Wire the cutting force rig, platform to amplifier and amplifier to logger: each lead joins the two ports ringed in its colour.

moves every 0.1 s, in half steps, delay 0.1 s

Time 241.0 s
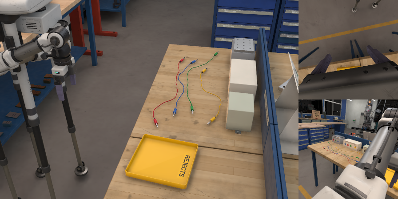C533 R415681545500600500522500598110e338663568

hold
B501502500
B505507500
B511514500
B517521500
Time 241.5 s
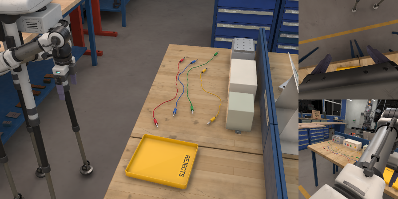C533 R416681546500600500522500598110e339663569

B521527500
B525531500
B528535500
B531539500
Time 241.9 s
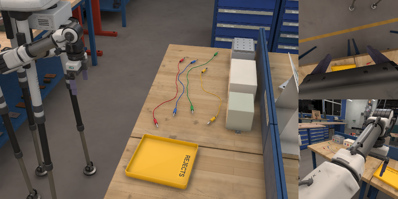C533 R428681556500600500522500598110e349663578

B532541500
B532542500
B532541501
B530539501
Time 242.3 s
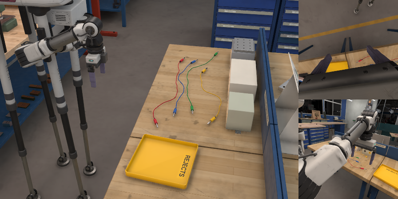C533 R445681570500600500522500598110e366663592

B528535500
B525531500
B521526500
B516521500
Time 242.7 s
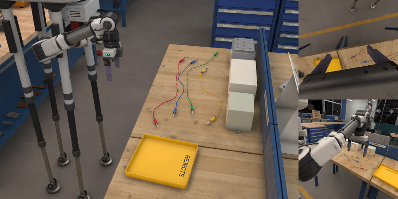C533 R459681582500600500522500598110e381663604

B511515500
B506507500
hold
hold
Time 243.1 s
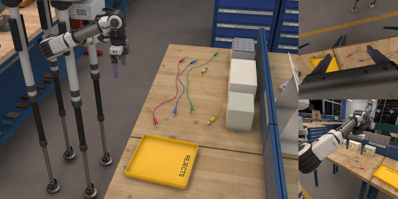C533 R465681587500600500522500598110e387663610

hold
hold
hold
hold
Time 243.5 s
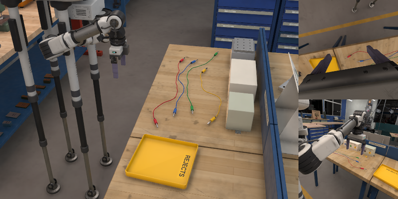C533 R464681586500600500522500598110e387663609

hold
R503500500
R509502498497498500500
R523504496493498498500
R539508492488496495500e515494492
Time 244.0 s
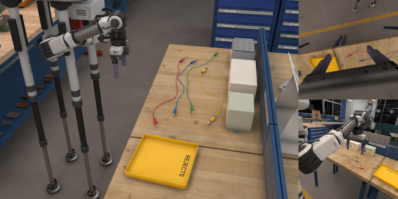C533 R465681586500600499521501598110e388663609

R557510489483492493500e522492488
R573510488478488493500e533490483
R591510491474486489500e544492480
R607510493468482486500e551490479
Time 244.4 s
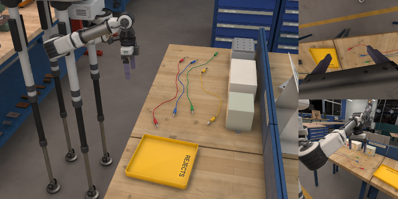C533 R479683584505599485515514598110e393661607

R623506499465476483500e555490477
R640500509461470478500e562482479
R657496525459464475500e569486478
R672488547456456472500e579482480
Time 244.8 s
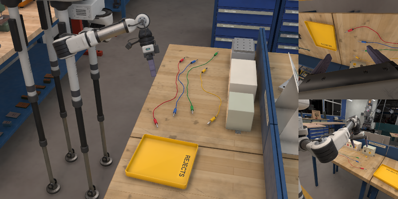C533 R506684584523590463501538593110e405659602

R682480576455446468500e584482483
R684472612455436462500e587482489
R680464652458428460500e594482494
R665452696464422457500e596478499
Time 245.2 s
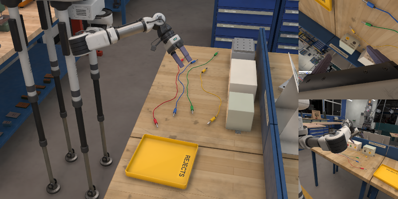C533 R544679603559566455480567571110e423654599

R641434734476418452500e595476506
R607416756487416450500e587478510
R574402746490418447500e577480514
R549400704484426447500e563488513
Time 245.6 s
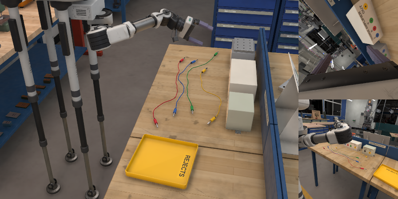C533 R571665652594534492473586544110e443649600

R528408663479434449500e550496511
R511422644476438452500e543500509
R491440643471440456500e541500509
R474462642465440459500e543504512
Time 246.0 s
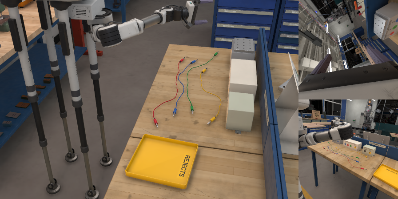C533 R576647686594503535490598519110e455646603

R460484638461440463500e543504512
R451508631456440469500e543500515
R446530616452444473500e543502515
R444550602449446476500e542502516
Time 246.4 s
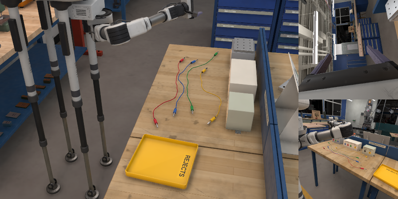C533 R567645715570498571513599490110e464645606

R446566584447450477500e540500518
R453582564444458480500e539500519
R459590545441464483500e536500519
R470594527441468486500e534496520
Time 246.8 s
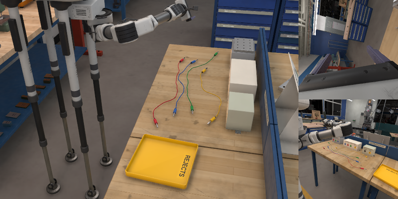C533 R556660732544521587536585461110e473645610

R482590510443474484500e533494522
R493586498444478486500e532496520
R502582485444484486500e529496520
R511572477447488486500e527498518
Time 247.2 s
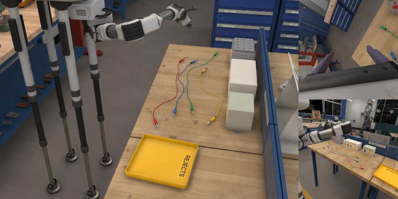C533 R553679733533552579553558439110e480645614

R516560472453492486500e525498518
R521550470457494488500e523498517
R524542467460498488500e520494517
R524532467464500487500e516494515
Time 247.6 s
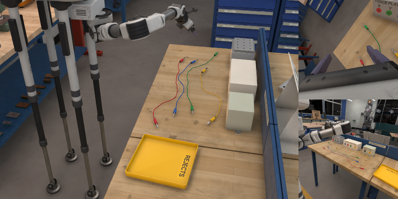C533 R557691727535573559562529427110e485645618

R524524470470500487500e514496512
R523518474475500490500e512498511
R520514477479502492500e511500509
R515508481483502493500e507498507
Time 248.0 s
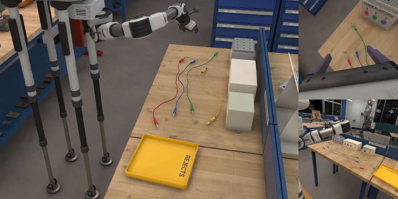C533 R562697721542580543563508423110e488644621

R511504488488502495500e505496506
R507502493
hold
R500500500499500499500
